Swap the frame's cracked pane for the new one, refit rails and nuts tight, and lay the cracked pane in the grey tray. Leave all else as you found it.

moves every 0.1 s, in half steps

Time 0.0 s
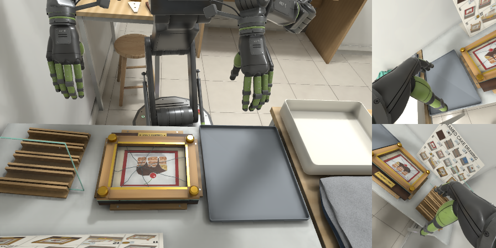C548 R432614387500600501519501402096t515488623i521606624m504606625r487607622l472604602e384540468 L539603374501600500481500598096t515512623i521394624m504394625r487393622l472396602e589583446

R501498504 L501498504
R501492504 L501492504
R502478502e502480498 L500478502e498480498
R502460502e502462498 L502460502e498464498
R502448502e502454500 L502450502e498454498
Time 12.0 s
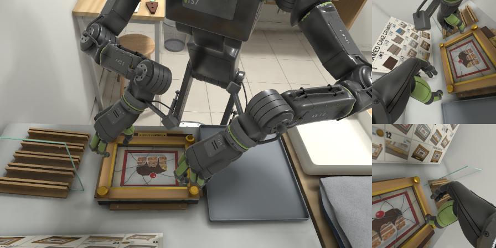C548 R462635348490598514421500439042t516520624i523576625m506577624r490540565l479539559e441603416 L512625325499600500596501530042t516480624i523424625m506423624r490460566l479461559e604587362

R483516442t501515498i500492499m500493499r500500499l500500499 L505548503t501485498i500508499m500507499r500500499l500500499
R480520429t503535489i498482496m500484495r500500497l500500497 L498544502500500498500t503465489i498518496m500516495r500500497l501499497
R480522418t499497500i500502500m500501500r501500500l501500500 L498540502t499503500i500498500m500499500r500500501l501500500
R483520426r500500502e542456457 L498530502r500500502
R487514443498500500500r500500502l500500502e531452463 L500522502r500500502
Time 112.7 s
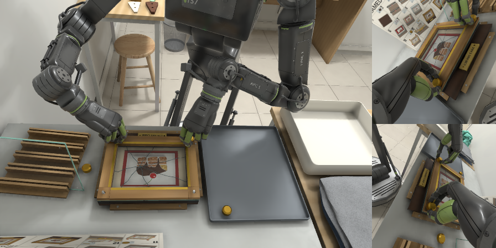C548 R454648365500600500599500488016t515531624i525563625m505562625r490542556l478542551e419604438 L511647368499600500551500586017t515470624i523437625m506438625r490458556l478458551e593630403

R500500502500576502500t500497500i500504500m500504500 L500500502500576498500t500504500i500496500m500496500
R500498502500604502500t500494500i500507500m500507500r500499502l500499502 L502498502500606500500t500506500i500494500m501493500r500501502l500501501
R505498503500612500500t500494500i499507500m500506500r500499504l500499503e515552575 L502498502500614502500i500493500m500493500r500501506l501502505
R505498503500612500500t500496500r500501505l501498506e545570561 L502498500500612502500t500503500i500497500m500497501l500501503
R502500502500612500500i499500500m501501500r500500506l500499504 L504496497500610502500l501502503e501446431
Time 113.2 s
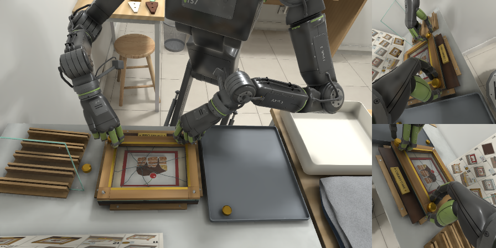C548 R454648366500600501552501415031t515524624i524571625m505570625r490541560l478540554e420614456 L511647368500600500599500513032t515476624i523429625m506430625r490459561l478460555e607615385

R500500500500614502500t500505500i500491500m501496500r500499506l501499506e563556518 L502496498500612500500t500494500i501509500m500509500r500500505l500501505
R500498502500616502500i500489500m501491500r500499504 L500498500500616500500t500495500i501510500m500505500
R502498502500598502500i500496500m500496500 L498498500502598502500t500495500i500505500m500505500l500500503
R502498502500552502500t500503500i500499500m500496500 L500498502502552502500t500496500i499500500m500499500
R500500502500494502500t500501500i499498500m500499500 L503498504500496500500
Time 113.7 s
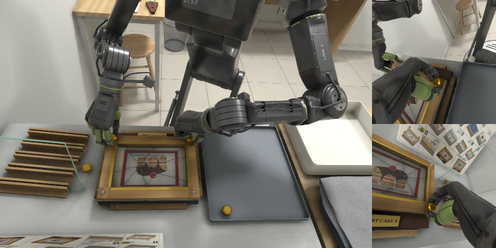C548 R454647365501600500468500405021t515528624i524564625m506564625r490540566l479539560e436626456 L511647367499600500574501433020t515470624i524434626m506436625r490459566l478461560e597608372

R501502504500436502500t501511497i499493498m500495498r500500498l500500498 L503500504500436498500t500499499i500503499m500502499
R501502504502398500500t502520493i498489497m499491496r500500497 L503502504502398498500t501490497i499509498m500507498r500500498l501500499e557522550
R501502504502386498500t502524491i498488496m499490495r500500497l501500497 L501500504500388500500t502481494i498513497m500511496r500500497l501500497
R500500502502388498500t502522492r500500497 L500500502500388500500t503477492i498513496m499513495
R500500502500388498500i498487496m500489496r500500497l501500497 L500500502500388500500m499513495r500500497l501500497e497554568
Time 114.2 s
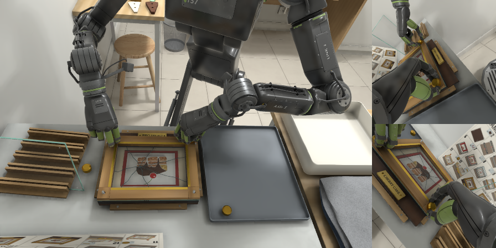C548 R454648365499600501550501413016t516531623i523562625m506562624r490540563l479539557e420614456 L511647368500600501599500511016t514468624i524438625m506437625r490459563l479461557e607614384

R500502502500386498500t501522492r500500497e490466437 L500500502500388500500t504476491m499513495r500500497
R500502502502384498500t500522492r500500497l500500498 L502500500500386500500r500500497l500500498
R500500502502392498500t500516495i499491497m500492497 L502500500500394498500t503483495i499508498m500509497
R500500502500438498500t500505499i500498499m500498499r500500501l500500501 L502500500500436498500t500495499i500502499m500503499r500500501l500500501
R498500502500492500500t500499500i500502500m500502500 L500500502500492498500t499501500i500499500m500499500
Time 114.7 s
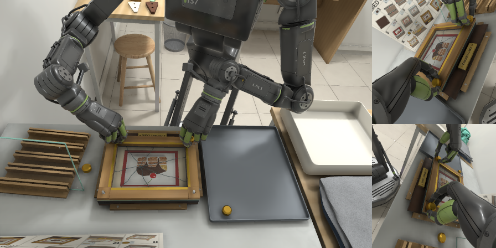C548 R454648365500600500599500486016t516531624i524563625m506562625r491540559l479539554e420606439 L511647368499600501552500586017t515469624i524438625m506437625r490460560l479461555e594629401

R500500502502552502500t500497500i499503500m500504500 L502500502498554498500t499503500i499496500m500496500
R500498502502596502500t500495500i499505500m500505500r500500501 L502498502498598500500t500505500i499494500m500494500r500500501
R500498502500612502500t499494500i499506500m500506500r500500502l500500502e495536580 L502496502500614500500t500506500i500493500m500494500r500500502l500500502
R502498502500614502500i500505500m500504500r500501503e526552568 L502496500500614500500t501504500i500494500m500497500
R502498502498612500500r499501503e547558550 L500496498500612502500i500497500r500500502l500500502e513438430
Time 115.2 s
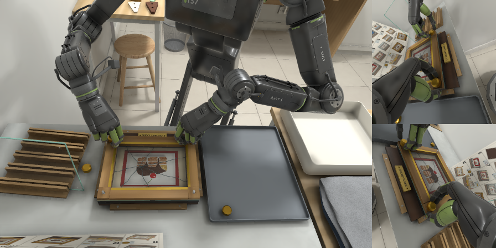C548 R454648366500600501559501419030t516524624i523570625m506569625r491540563l479539557e420614455 L511647368501600500598499522031t514476624i524430625m506430625r491460563l479461557e607615386

R502498502498612502500t499504501i501497501m500496501r499500503l500500503 L499496496501614504500t501494500i500504500m501505500r500500503l500500502
R504498501500614502500i501491501 L500496498500616502500t500495500i500510500
R502498502500612502500i500495500m500495500 L500496498500612502500t500495500i500507500m500505500e435480448
R500500502498572502500t500505500i500494500m500494500 L498496500502572502500t500496500i500505500m500501500
R502500502500520502500t501504499i499496499m500498499 L500496502502518502500i500500499m500499500
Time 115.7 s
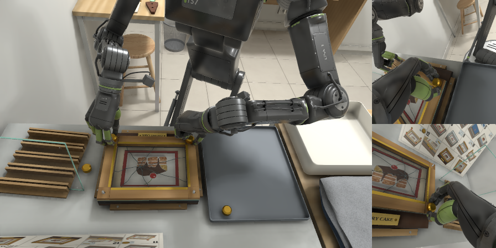C548 R454647365500600500469500405020t515528625i524563626m506564625r490540566l479539560e437627457 L511647367500600500575500433020t515471624i524435626m506435625r491460566l479461559e597607372

R503500504502458500500t501513496i499492498m500495498r500500498l500500498 L500498502500456500500t500498499i499503499m500502499
R501502504502408500500t502522492i498488496m500492496r500500497l501500497 L500500502500408500500t501488497i499508498m500507498r500500498l500500498
R499502504500388500500t502525491i498487495m500490495 L501500504500390500500t502479493i498513497m499511496r500500497e553532561
R498502502500386498500i498486495m500489495r500500497l501501497e438448486 L501500504500388500500t503477491i498513496m499512495l501500497e527552574
R498502500502388498500r500500497 L500500502500388500500t504477491i498513496m499513495r500500497
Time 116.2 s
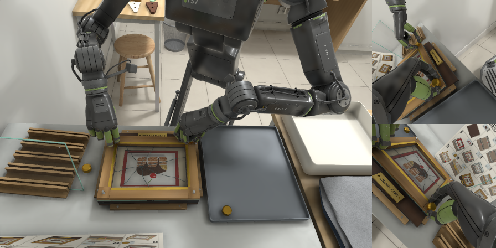C548 R454648365499600500543500410015t516531624i524561625m506562624r490540562l479540556e422617457 L511647368500600501600500503016t514468624i524438625m506436625r491460564l479461557e607614384

R498500500502388498500l500500498 L500500502500388500500r499500497l501499498e476564574
R498502502500384498500r500501497l500500498 L500500502500386498500l501499498
R498502502500384498500t501521492i497488496m499490496r500500498 L500500502500386498500t504479493i497512496m500511496r500500498l500500498
R500500502500418498500t500510497i499495498m500496498r500500499 L500500502500418498500t502491497i499505498m500505498r500500499l500501500
Rt500499500i500501500m501500500r500500502l500500501 L500500502500468498500t499500500i500499500m500499500r500500501l500501501
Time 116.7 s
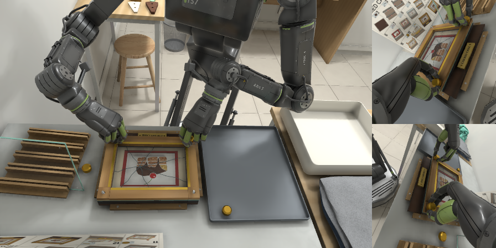C548 R454648365500600500599500484016t516531624i524562625m506562624r490540559l478540554e420607439 L511647368499600500554500584015t514468624i524438625m505437625r490460560l479461554e594630403

R500500502500528500500t500497500i500502500m500502500 L502498502500530498500t500502500i500498500m500497500
R500498502502582502500t500495500i500504500m500504500 L502498502500584498500t500504500i500496500m500495500
R500498502502610502500t500494500i500508500m500507500r500500502l501500502e493536581 L502498502500610500500t500506500i500493500m500494500r500500502l500500502
R502498502500614502500i499507500m500506500l501499503 L502496500500616500500t501506500i499493500m501496500l500500503
R502498502498612502500i499506500m500503501r500500502e521540557 L502496500500614502500t501503500i499494500r500500502
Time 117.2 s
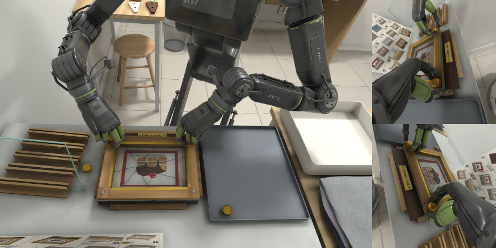C548 R454648366500600501573501432028t516525624i525568625m507569625r490540562l479540556e419613453 L511647368501600500592499540027t514474624i524432625m505431625r490460563l479461557e606618389

R502498502498612502500i499504500r500500502l500499502 L500496498500612502500i499497500r500500502e495450434
R504498501500614500500t499505500i500492500m500490500r500500503l500500502 L500496498500614502500t500495500i500510500m500504500r500500503l500500502
R502498502500616500500i500489500m500495500l500500502 L498496500502616502500t500496500r500500502
R500498502500590502500i500493500m500494500 L498496500502590502500t500496500i500505500m500504500
R502498502500542502500t500503501i500496500m500499500r500500501 L500496500500542502500t500497500i500499499m500504500
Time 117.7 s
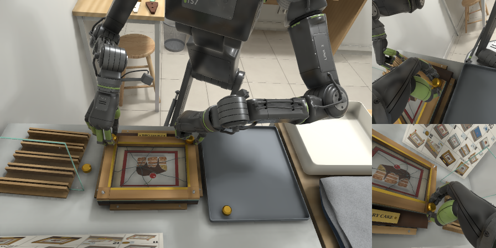C548 R454647365501600500472500404021t515528624i524563626m507564625r490540566l478539559e434625456 L511647367500600500577500436022t515472624i524436626m506434625r490460566l478461560e597608373

R503500504500482502500t500499500i500499500 L502498502500482500500m500504500
R503502504500424500500t501508498i499495499m499496498r500500499l500500499 L503500504500426500500t500497500i500499500m500499500
R501502504502394500500t502518494i498491497m499491496r500500497l501500497 L503500504500394500500t500499500m500501499e557522554
R498500502502388498500t502523492i498488496m499488495e435446492 L501500504500386500500t501493498i499504499m500505498r500500499l501500499
R498500502502388498500r500500497l501501497 L500500502500388500500t502484495i499509498m500510497r500500497l501500497
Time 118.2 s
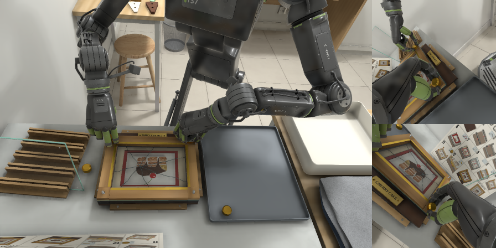C548 R454648365499600501535501406016t516531624i523561625m506562625r490540563l479539557e422616457 L511647368501600500600499494019t515469624i524434625m506435625r490460566l479461560e606612382

R498500500500386498500t500522492i498487495m500488495r500500497 L500498502500388500500t503477491i498511496m499513495e491556567
R498500500500386498500r500500497l500500498 L498500502500386500500i498510497r500500497l501500497
R498500500500384498500r500500497l500500498 L500500500500384500500m499514495r500500497l501499497
R500500500499400496500l500500498 L500498500500400500500r500500497
R500500500500444498500t499522492r500501497l500501498 L502498500498444498500t501479492i499510497m500513495r500500497l500500498
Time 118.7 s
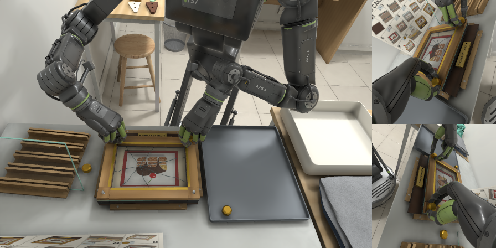C548 R454648365500600500598500481015t516531624i523561625m506562625r490540559l479540554e420606440 L511648368499600501556500583016t516467623i523436625m506436625r490460561l479460555e595629401

Lt501480493m500512496r500500497l500500498
Lt500484495i499506499m500509497l500500498
Rr499501499l500501498 Lt500482494i499507498m500511496r500499498l500499498
R500498500t499513496i499492498m500493497r500501499l500501499 L502500500500502500500t500489497i499505499m500507498l500500499
R500498500500502500500t500502500i500499500m500499500r500500501l500500501 L502500498500504500500t500498499i500501499m500502499r500500501l500500501
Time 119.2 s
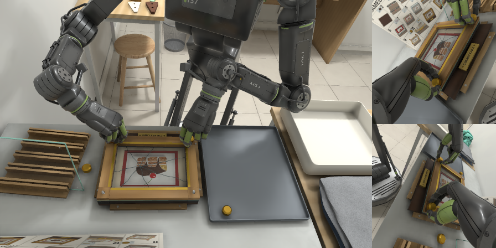C548 R454648366500600500599500488016t516531624i523561625m506562625r490541557l478541551e420605438 L511647368500600500550500587017t516468624i524436625m507436625r491460557l479460552e593630402

R498498500500522500500t500498500i500502500m500502500r500499501l500499501 L502498498500524500500t500501500i500498500m500498500
R498498502502566502500t500496500i500503500m500503500 L500498500500568500500t500503500i500496500m500496500
R500498502502600502500t500494500i500506500m500506500r500500501l500499501e489532578 L500496500500604500500t500503500i500495500m500495500
R502498502500612500500t499495501i500506500m500505500r500499503l501499504e505542577 L502496500500614500500i500497500
R502498502498612500500i500506500m500504500r500500506e529554564 L502496500500614502500t500503500i500499500m500497500r500500501l500500501
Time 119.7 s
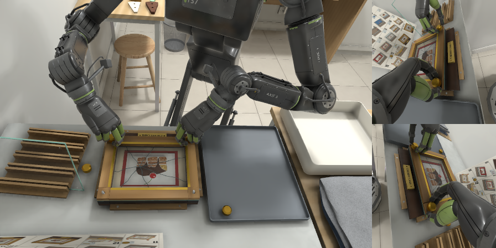C548 R454648365500600501572501430028t516525624i524568625m506569625r490540559l478540554e419611452 L511648368502600500592499538026t516472624i524431625m507432625r491460559l479460553e605618389

R502498502498612502500t499499500i500503500l500500502 L502494498501614504500i500501500e509442433
R502498502500612502500t499507500i500495500m500496500r500500505l500500504e559554521 L502496498501612504500t499496500i500503500m500504500r499500507l500501506
R502498502500614502500r500500503 L500496498501614504500t499496500
R502498502500606502500i500495500m500495500 L498494498500606502500i500503500m500505500
R502498502500562500500t501500500i500494500m500495500 L498494500500562502500t500497500i500503500m500499500
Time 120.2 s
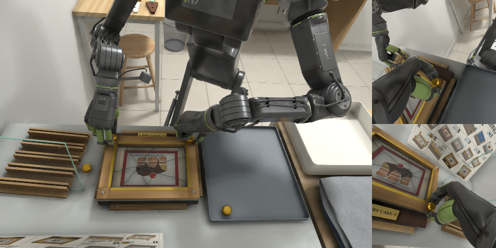C548 R454647366500600500476500403022t514529625i524565626m506566625r490540566l478539559e435626457 L511647367500600500579499439021t515470624i524434625m507434625r490460566l478461559e598607373

R502500502500506500500m500495500 L500496502500506502500i500504500
R502500502502446502500t501508498i499498499m500498499r500500499l501500499 L500500502500446500500t500499500i499500500m500502500
R503500504502404500500t501514496i499497498m500498498r500500497l501500497 L501500504500402498500t501493498i499503499m499506499r500499498l501499498e558518546
R501500504500388498500t500515496i499497498m500497498 L501498506500388500500t502486495i499506498m499509497r500500497e546542568
R498500502500386498500t500515495i499494498m500495497r500500497l501500497 L500498502500388502500t502486495i499507498l501499497e523556577
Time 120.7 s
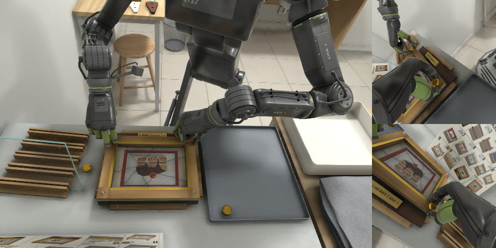C548 R454648366499600501526501404017t516531624i523563625m506564625r490540564l479539557e425619458 L511647368501600500599499486017t515468624i523436625m506435625r490459564l479460558e606612381

R498498500500386498500t499515495i499493498m500493497r500500497 L500498502500388502500t502486496i499507498m500510497r500500497
R498498498499386496500r500500497l500500498e484460440 L498498502500388500500m500509497r500500497l501500498
R500498498499384496500r500500497l500500498 L498500500500384500500t501487496r500500497l500500498
R500498498500388498500t499512497i499494499m499494498 L500500500500388500500t501489497i499505499m500507498
R502498500500428498500t500504499i500498499m500498499r500500501l501500500 L500498500500428498500t500495499i500502500m500502500r500499500l500500501
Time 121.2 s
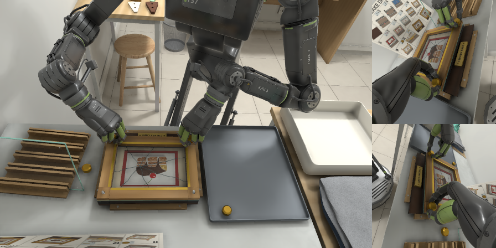C548 R454648366500600500594501466016t516532624i523563625m507564624r491540560l479540554e420607441 L511647368499600500568500573016t516468624i523437625m506436625r490460560l479460555e596628401

R502498500500480498500t500499500i500501500m500501500l500500501 L500498500500480498500t500501500i500499500m500499500r500500502
R502496500500540500500t500497500i500503500m500503500 L502498500500542498500t500502500i500496500m500497500
R502496502500590502500t499496500i500504500m500504500l500500501 L502498502500592498500t500503500i500495500m500495500
R503496504500610502500 L502496502500612500500i500497500
R503496504500612500500t500497500e505536568 L502496500500614502500t500501499
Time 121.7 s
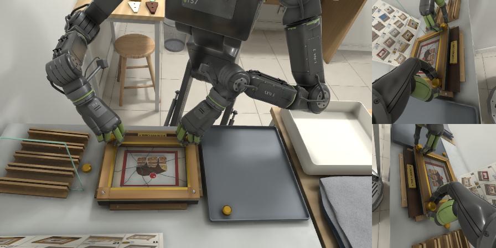C548 R454648366499600500577501436025t516528624i524568625m506568625r491540561l479540555e419611451 L511647368501600500589499546025t516472624i524432625m506431626r490460562l479460556e604621392

R502498502500612500500t499497500i500501500r500500502l500500502 L502496500500614502500t500502500m500499500r500500501l500500501e521440429
R502500502500612500500t499502500i500499500m500499500r499500505l500499504 L502496500500614502500t499499501i500501501m500503500r500500504l500501504
R504498501500614502500t499504500i500497500m500496500e567554507 L500496500500614502500t499497501i500503501m500506500
R502500502500614502500 L498496498502614502500t500496500i500504500e438478443
R502498502500582502500t500504500i500496500m500496500 L498496500502582502500t500495500i500501500m500506500
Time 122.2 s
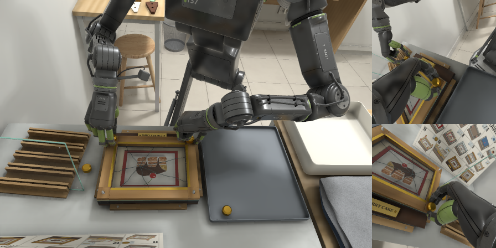C548 R454647366500600500493500400023t515528624i524566625m506566625r490540566l479539559e432624457 L511647367501600499589499454022t515471625i524433626m506434626r490460566l478461560e599609375

Rt500499500i500496500m500496500 Lt500496499i500503499m500502499l501500499
R502500502502470500500m500496501 L503498504500470500500t501491497i499506498m500503497r500500497l501500497
R500502502502416500500t500505499i499500500m499500500 L503500504500416500500t501489496i499507498m500505497
R499500504500390500500t501512497i499498499m500497498r500501498l500501498 L501500504500392500500t501489496r500500497l501500497
R501500504500386498500t501518495i499494498m500496497r500500497l501500497 L501498504500386500500t502488496i499507498m500507497r500500497l501500497
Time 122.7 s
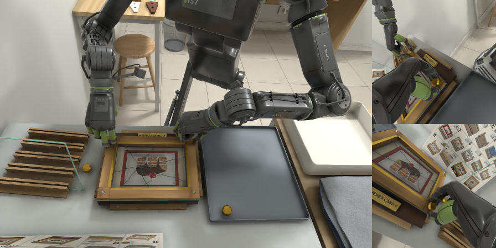C548 R454648366499600501519501402018t515530624i523564625m506563625r490540565l478539559e424619458 L511647367501600500597499478017t514468624i524436625m506435625r490460563l479461557e605611379

R500500500501388496500i499491497m500494497l501501497 L501498504500388502500t503486496i499507498m500508497r500500497e513546565
R500498500501386496500m500493498r500500497l501501497 L500500502500388502500r500500497l500500498
R500498502500386498500m500494498r500500497 L498500502500384500500r500500497l500500498
R500498502498386498500r500500497l500500498 L498500502500382500500l500499498
R500498502498410498500t500507498i500495499m500497499r500500499 L500498502500408500500t501493498i499503499m500503499r500500499l500500499
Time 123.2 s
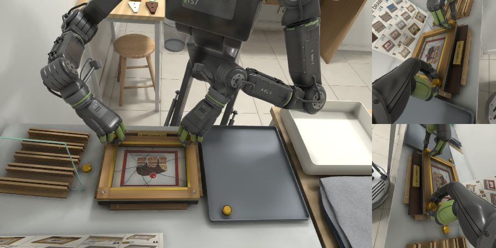C548 R454648365499600500595501469016t515532624i523564625m506562624r490540561l479540554e418607443 L511647368500600501567500575016t514468624i524437625m506437625r490460559l479461553e598627398

R502498502500458498500t501500500i500500501m500500499r500500502l500500501 L500498502500456500500t500499500i500499500m500499500r500500502l500500501
R502496502500518500500t500498500i500502500m500502500r500500502 L500498500498516498500t500502500i500498500m500497500r500500502
R500496502500574502500t500496500i500504500m500504500 L500498502498574498500t500503500i500496500m500496500
R501496504500606502500t500497500i500504499m500504500e489532580 L502496502500606500500t500503500i500496500m500496500
R502496502500612500500i500502500e511546575 L504494499500614502500m500498500
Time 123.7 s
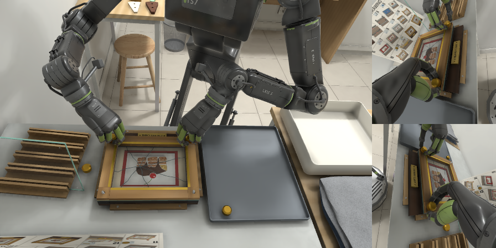C548 R454648366500600501582501443025t515528624i523568625m506567625r490540562l478540555e418609449 L511647368501600500585499553024t514472624i524433625m506432625r490460560l479461554e603622393

R502498500498612500500e534554559 L502494498500612502500t500503500m500499500r500500502l500500502
R502498500498612502500t500498500m500501500r500500501l500500501 L500496498500612502500t501503500i500499500m500499500r500499503l500500503e499446435
R502498502498612502500t500504500i500496500m500497501r500500504l500499504e561554519 L500496498500612502500t501496500i500503500m500504500r500499505l500500505
R502498502500616502500 L500496498500616502500t501496500
R500496502500600502500i500496500m500496500 L498494500503598504500
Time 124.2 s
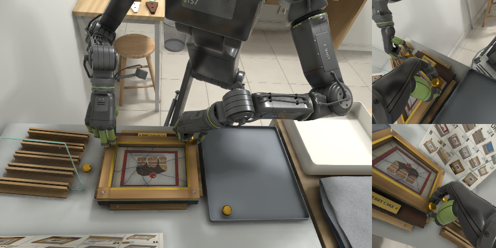C548 R454648366501600501501500400023t515528624i524566625m506566625r490540565l478539558e432624458 L511647367501600499592499461024t515472624i524433625m506433625r491460565l478461558e601608375

R500496500498552502500t500501500i500496500m499500500 L498496500503552504500t500497500i500498500m500499500
R502498502500494502500t501502500i500499500m500499500l501500500 L500498502500496500500t500497500
R502500502500436502500t502509498i500498499m500496499r500501498l501500499 L501500504500436498500i499501500m500502500
R498500502500398500500t502515496i499495498m500493498r500500497l501500497 L503500504500398498500t501492497i499506499m500506498r500500498l501500498e561520549
R498500502500388498500t501515495i499493498m500494497r500500497 L501498506500388500500t502486495i499509498m500508497r500500497e544542569
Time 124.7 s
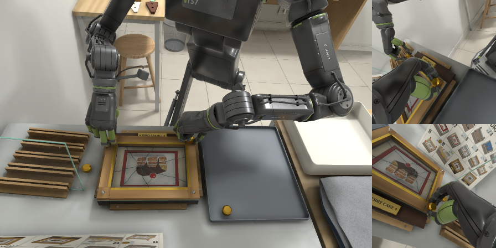C548 R454648366499600501510501401017t516531624i524563625m506563625r490540564l479539558e427621458 L511647367501600500595499469019t515468624i523434625m506435625r490459565l479461559e604609377

R498498500500388498500t500514495i499493498m500494497r500500497l501500497 L499498504500386502500l501500497e518558580
R498498500500386498500t499514496r500500497e467456456 L498498502500386502500t503487496m499508498r499500497
R498498500499386496500r500500497l501501498 L498498502500386500500m499507498r499500497l500500498
R500498500499384496500t498513496r500500497l500500498 L498498502498384498500r500500497l500500498
R500498500500394498500 L498498500498392498500r500500497l500500498
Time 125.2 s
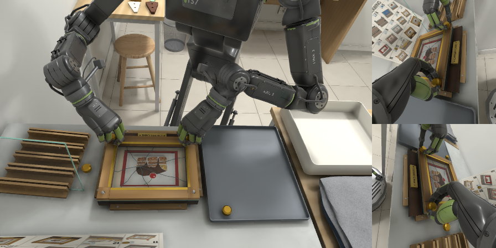C548 R454648366500600500592501461016t516532624i524563625m506563624r490540560l479540554e419609445 L511647368500600501573499568016t515468623i524435625m506437624r490460561l479460555e599626398

R502496500500436498500r500501497l500500498 L500498500500434500500
R502496500500476498500 Lt502486496r500499497l500499498
hold
Rt497508498i499495499m500496499r499501499l500501499
Lm500505498r500499499l500499498
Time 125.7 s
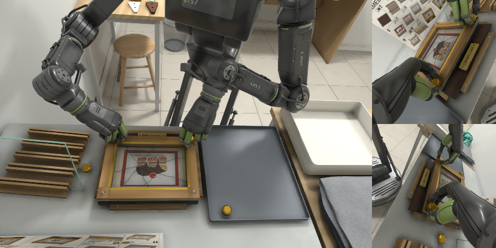C548 R454648366500600500599500489017t516532624i524563625m506563625r490541557l479540552e421606438 L511647368500600501551499586016t515468624i524436625m505437624r490459557l478460552e592631403

Rt497507498i499496499
R502498500500502500500t499504499i500498499m500498499 Lt501494498i499503499m500502499l501500500
R502498500500504500500t501500500i500501500m500500499r501500500l500499500 L500498500498502500500t500501500i500499500m500499500r500501501l500501501
R500498500500534502500t501498500i500503500m500502500 L500498500498534500500t500502500i500498500m500498500
R500496502500580502500t501496500i500504500m500505500 L502496500500580500500t500503500i500495500m500496500l500500501
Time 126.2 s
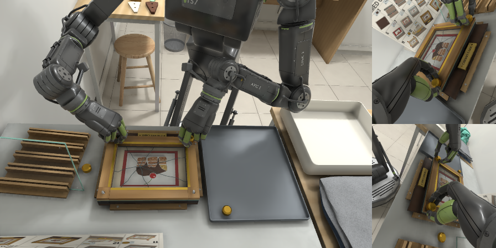C548 R454648365500600500597500478020t516530624i524565625m506564624r491541557l478540552e420607440 L510647368500600500559500580020t515470624i524435625m505436624r490459557l478460552e595629401

R503496504500604502500i500504500 L502496502500606500500i500497500
R503496504500608502500t500497500i500502500r500499501l501500501e500534573 L502494502500610502500i501500500
R502498502500608500500t499498500i500501500m500502500r499499502l501500503 L502496502500608502500t500501500i500501500m500499500e529438431
R502500502500610500500t499498500i500501500r499499506l501499503 L502496500500610502500t500503500m500498500r500500502l500500502
R502498502500612502500t499505500i500496500m500496500r500500508l500499507e556552517 L500498498502612502500t500497501i500502501m501503501r500501508l501502507e474460438
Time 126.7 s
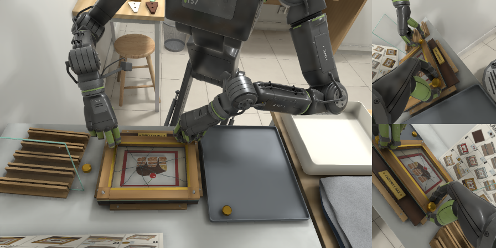C548 R454647366500600501533501406029t516525624i524569625m506569625r490540560l479539554e421616457 L511647368501600499600499493026t515473624i524432625m506432624r490459558l478459553e606613382

R502498502500616502500t499505500m500496500 L500496498502616502500m501503501
R502498502498600502500i500495500m500496500 L500496502501598504500i500503500m501504500
R500498502498552502500t500499500i500495500m500496500l500501501 L500496502500552502500t500496500i500505500m500505500
R500500502500494502500m500496501 L500498502502496500500t501496499i499502500m500502500
R500502502502436500500t501503499i499500500m500501500 L503500504502436498500t501490497i499505499m500504498r500499498l500499498
